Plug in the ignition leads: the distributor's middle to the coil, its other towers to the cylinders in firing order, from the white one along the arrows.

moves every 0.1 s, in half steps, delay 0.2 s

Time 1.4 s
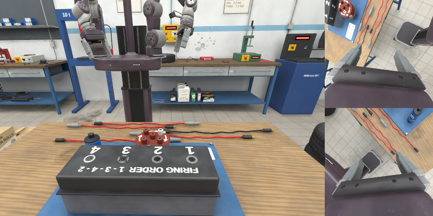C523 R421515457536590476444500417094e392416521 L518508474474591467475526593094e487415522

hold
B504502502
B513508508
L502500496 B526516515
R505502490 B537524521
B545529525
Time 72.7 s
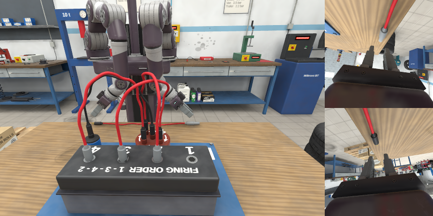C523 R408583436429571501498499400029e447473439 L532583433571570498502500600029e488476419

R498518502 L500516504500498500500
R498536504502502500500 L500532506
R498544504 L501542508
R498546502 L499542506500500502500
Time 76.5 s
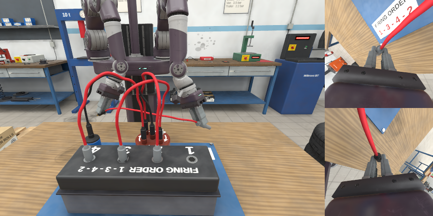C523 R426572415460585466448449432016e437457451 L536572387539588474442545568019e510456427

R576476476481506469500 L501458436476488522500
R580478475483506469500 L499458436476490524500
R586478475483506467500 L497458434476492524500
R590480472485506467500 L495458434478492524500
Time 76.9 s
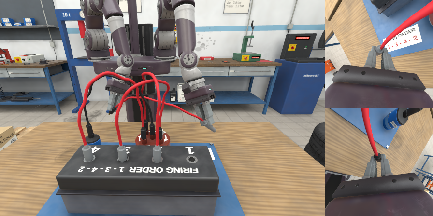C523 R442567410476586455434452443016e436454457 L537563373527588462428545553019e514453429

R592480468485506467500 L491458435480494526500
R591482464487506465500 L485462435480496528500
R593482458487508465500 L479464436480498530500
R588484452489510467500 L469468438483502532500
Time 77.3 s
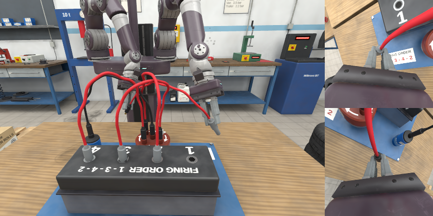C523 R462563404494584446421463451016e438456460 L536555358514585449417539541019e517453430

R584486445489510467500 L463472439487504533500
R575488434489510469500 L453480440489506533500
R562492427490512471500 L445488444491508533500
R546494428492512475500 L444494453493510531500
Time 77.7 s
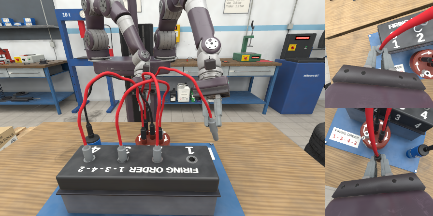C523 R482560394510579440410481460016e441462459 L530548344495579439410523538019e519455428

R533494437492510479500 L449498464496510524500
R520494452493508485500 L458498475498508518500
R507498467495506490500 L469500487497504512500
R501498484 L484500495499502506500
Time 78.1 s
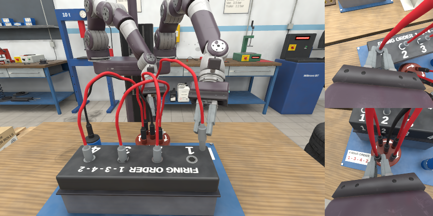C523 R493559379519573434405497469016e445470453 L520547333474573437410505543019e520462422

L492498501
R498498502498500500500
L498498504
hold
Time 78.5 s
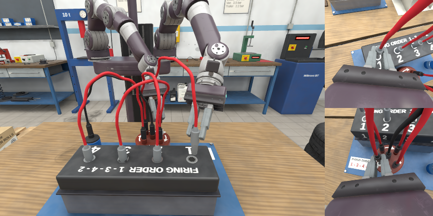C523 R495559374520571432404500471016e445473451 L516547331469571437411500545019e520464421

hold
R499504506 L497504506500500502500
R499510510500500498500 L495512508
R501514510 L495516510
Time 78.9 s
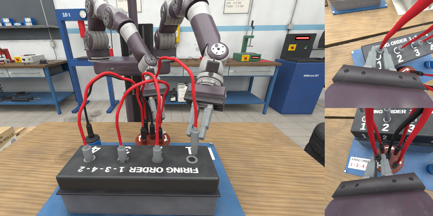C523 R495559374520570432404500471016e445473451 L516547331468571437411500545019e520464421

R501514508 L497516508
R499514506 L499514506
R498512502 L498514504
R498512502 L498510502
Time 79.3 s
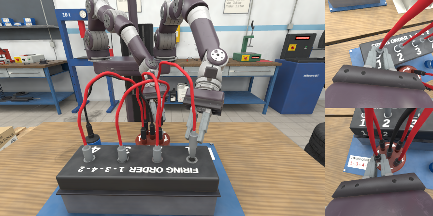C523 R495563376521570432404501472016e445476452 L515551332468571437411499545019e520466421

R496512502 L496510502
R498516502 L496516502
R498526502 L498520502
R498532500 L498524502
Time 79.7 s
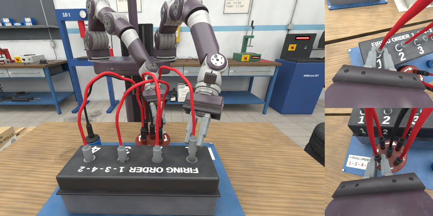C523 R495565376521570432404501472016e445478451 L515554332468571437411499545019e520469420

R498538498 L498526502
R498548498 L498534502
R498550498 L498538500
R498552498 L498542500
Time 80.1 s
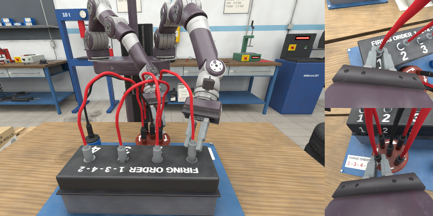C523 R495568376521568430404501472016e446483451 L515558332468569435410501544019e520473419

R501504494502500502500 L501504492502500500500
R505506488502500500500
hold
hold
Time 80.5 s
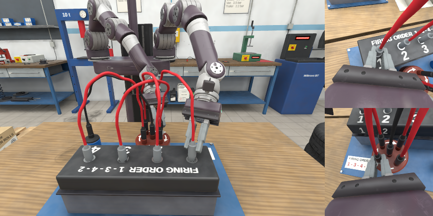C523 R495568375521567429404500473016e446484452 L515558332468569436410500544019e521474419

L501502494
L501506494
R505504490 L501516494502500500500
R505502490 L501526494504500500500
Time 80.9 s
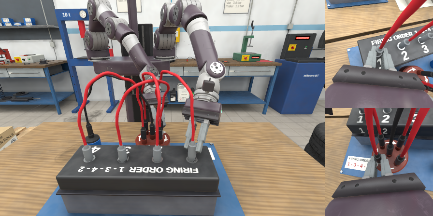C523 R495568375521567429404501473016e446484452 L515558332468569435410500544019e521474419

L501536492
L499546492
L499550492
L499550490
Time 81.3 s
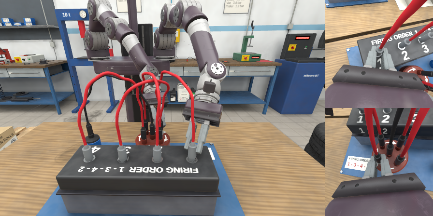C523 R495568375521567428404501473016e446484451 L516560332467569436411499545019e521475418

L499554490
L497558492
R503506490502500500500 L503508490502500500500
L503508488502500500500
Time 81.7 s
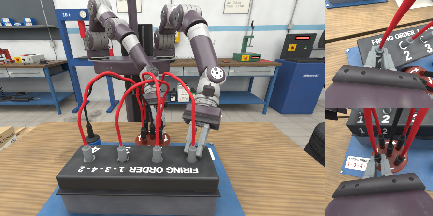C523 R495568375521566428404501473016e446484451 L516561332467567434411501545019e521478418

hold
hold
hold
L501506488
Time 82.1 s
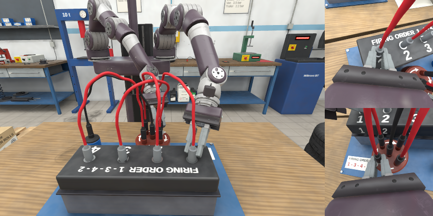C523 R495568375520567429404501473016e446483452 L516561332466568435411500546019e521477418

L501504488
hold
hold
R501506490500500500513 L503504488500498500510
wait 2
R500500498
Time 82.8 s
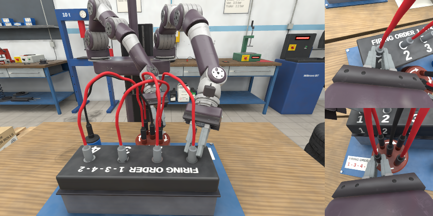C523 R495568375520567429404501473018e446483452 L516561331467568435411500545029e521477418

R497494508 L502492506
R495488516 L505486512
R496478526 L512478525
R497466538500498500500 L519470541500498500500
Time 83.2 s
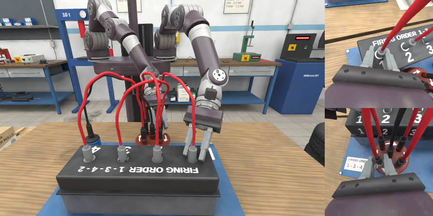C523 R496568374520567429404501473029e446484451 L516562330466568435411499545029e521477418

R502450552500498502500 L527460554502498500500
R509436559500498502500 L529454564504498500500
R517426561502498502500 L530450568
R525416556 L527450564
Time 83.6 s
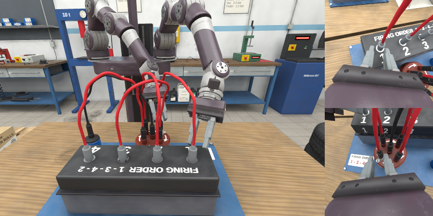C523 R496561381521567429404500472029e444476457 L520557338467568435410499544029e523469423

R528416548 L523452554
R527422538500502500500 L517456541500502500500
R522438526500504498500 L512462529498502500500
R516454519 L508472519498502500500
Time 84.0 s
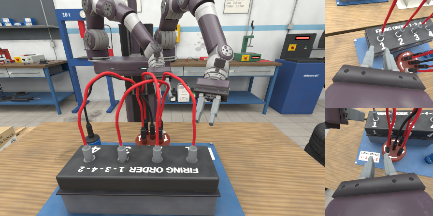C523 R501544393521568429404500471029e443462464 L526547351468569435410499543029e526457432

R509470511 L503482512
L499492506500502500500
hold
hold
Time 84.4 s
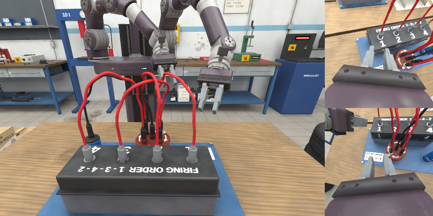C523 R505534397521567429404501473029e444455467 L529541355467568434410500544029e527452436

hold
hold
hold
hold
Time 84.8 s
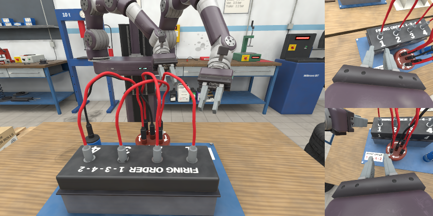C523 R505534397520568429404501473029e444455467 L529541355467568435411499545029e527452436

R498498502
hold
hold
hold
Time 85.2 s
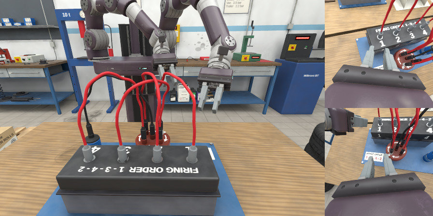C523 R505534397520568429404501473029e444455467 L529541355467568435411500545029e527452436

hold
hold
hold
hold
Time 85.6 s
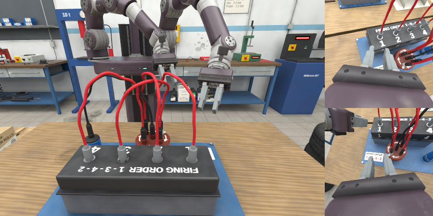C523 R505534397520568429404501473029e444455467 L529541355467568435411499545029e527452436

done
